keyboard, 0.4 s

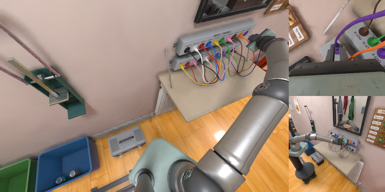R 692 399 686, 24 33 91, -46 87 -19, 12. Camera 1476, 0 85 52, 100 0 0

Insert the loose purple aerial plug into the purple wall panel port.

> a7 w19 x12
